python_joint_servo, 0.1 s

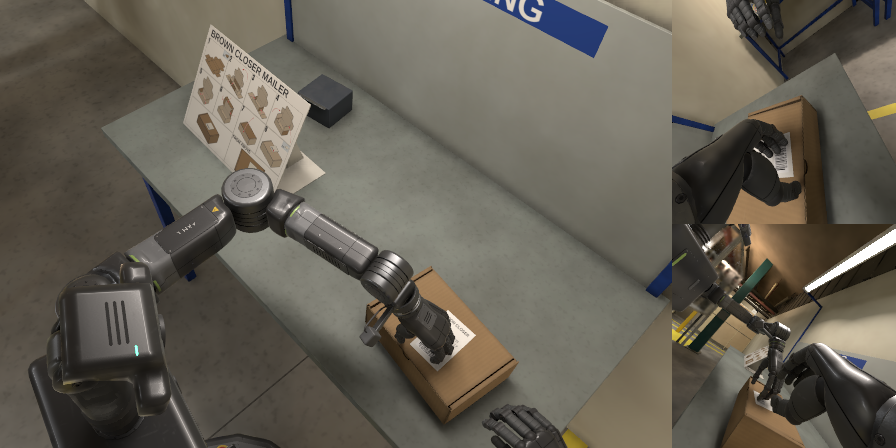R joints 55 50 -31 64 146 -94 -78, 485 -282 189, -2 79 -61, -2 61 79, 24, tips 15 27 124, 21 66 125, 4 66 125, -12 67 121, -28 69 109. L joints 95 14 -90 86 80 -62 12, 506 -70 103, 2 14 -99, -50 86 11, 54, tips 15 -14 125, 22 -86 126, 4 -79 125, -12 -80 122, -27 -81 110. Torso joints 277. Base. Camera 120 -357 1107, 33 50 -80, 83 -55 0
right.servo_j([0.962, 0.876, -0.546, 1.116, 2.551, -1.638, -1.360])
right.gripper.move(0.024)
right.move_thumb(0.015, 0.027, 0.124)
right.move_index(0.021, 0.066, 0.125)
right.move_middle(0.004, 0.066, 0.125)
right.move_ring(-0.012, 0.067, 0.121)
right.move_little(-0.028, 0.069, 0.109)
left.servo_j([1.650, 0.248, -1.563, 1.496, 1.399, -1.078, 0.217])
left.gripper.move(0.054)
left.move_thumb(0.015, -0.014, 0.125)
left.move_index(0.022, -0.086, 0.126)
left.move_middle(0.004, -0.079, 0.125)
left.move_ring(-0.012, -0.080, 0.122)
left.move_little(-0.027, -0.081, 0.110)
torso.move(0.277)
base.move(0.000, 0.000, 0.000)

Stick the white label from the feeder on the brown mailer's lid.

right.servo_j([0.964, 0.874, -0.547, 1.114, 2.549, -1.638, -1.359])
right.move_thumb(0.016, 0.027, 0.124)
right.move_index(0.021, 0.067, 0.125)
right.move_middle(0.004, 0.067, 0.125)
right.move_ring(-0.012, 0.067, 0.122)
right.move_little(-0.028, 0.068, 0.109)
left.servo_j([1.658, 0.322, -1.554, 1.554, 1.425, -1.115, 0.196])
left.gripper.move(0.051)
left.move_index(0.022, -0.079, 0.126)
left.move_ring(-0.012, -0.081, 0.122)
